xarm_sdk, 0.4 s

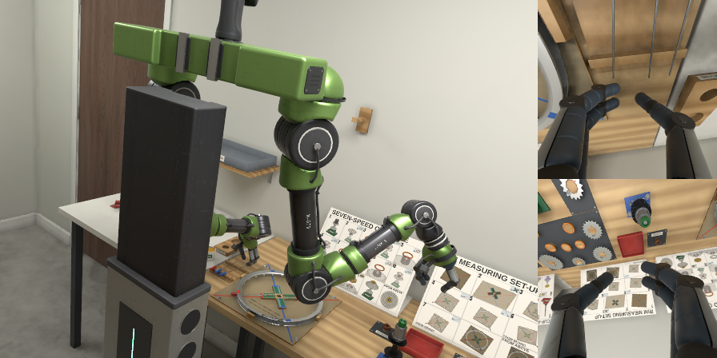R 455 -516 324, 37 -4 -93, 10 99 0, 38, tips 0 -28 145, 12 27 147, -12 27 147. L 558 213 31, 27 9 -96, 15 98 13, 20, tips 0 19 146, 12 -18 146, -12 -18 147. Base. Camera -752 -694 914, 79 52 -31, 59 -80 16
right.set_servo_cartesian([455.2, -516.4, 324.3, 179.9, 21.9, 174.1])
right.set_gripper_position(256)
right.move_thumb(0.0, -28.2, 145.4)
right.move_index(11.5, 26.7, 146.6)
right.move_middle(-11.5, 27.2, 146.7)
left.set_servo_cartesian([557.7, 213.2, 31.0, 172.2, 14.6, 169.4])
left.set_gripper_position(135)
left.move_thumb(0.0, 19.2, 145.7)
left.move_index(11.5, -18.0, 146.3)
left.move_middle(-11.5, -17.9, 146.6)
base.move(0.0, 0.0, 0.0)

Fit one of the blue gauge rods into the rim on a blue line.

right.set_servo_cartesian([455.1, -516.3, 324.4, 179.9, 21.9, 174.1])
right.set_gripper_position(260)
right.move_thumb(0.0, -28.4, 145.4)
right.move_index(11.5, 27.1, 146.6)
right.move_middle(-11.5, 27.1, 146.8)
left.set_servo_cartesian([539.9, 216.9, 27.3, 171.7, 14.8, 169.3])
left.set_gripper_position(136)
left.move_thumb(0.0, 19.3, 145.6)
left.move_index(11.5, -18.1, 146.3)
left.move_middle(-11.5, -18.0, 146.6)
